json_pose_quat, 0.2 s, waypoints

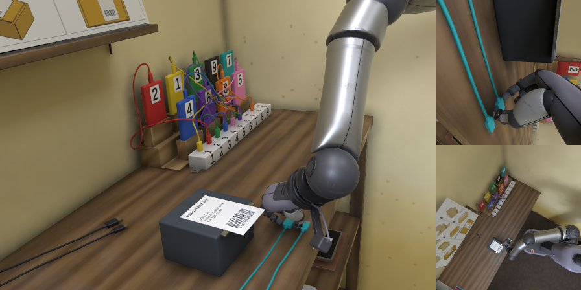R 485 -9 12, -22 -50 -84, 91 -41 0, 11, tips 12 23 105, 13 55 105, 5 37 62, -9 33 55. Base. Camera 524 609 419, 11 -92 -38, -99 -9 -8
{"arm": {"position": [0.485, -0.009, 0.012], "rotation": [0.156, 0.805, 0.522, -0.237], "gripper": 0.011, "thumb": [0.012, 0.023, 0.105], "index": [0.013, 0.055, 0.105], "middle": [0.005, 0.037, 0.062], "ring": [-0.009, 0.033, 0.055]}, "base": [0.000, 0.000, 0.000]}

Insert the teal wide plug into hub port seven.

{"arm": {"position": [0.484, -0.009, 0.008], "rotation": [0.154, 0.804, 0.522, -0.238], "gripper": 0.009, "thumb": [0.013, 0.025, 0.105], "index": [0.013, 0.053, 0.105]}}
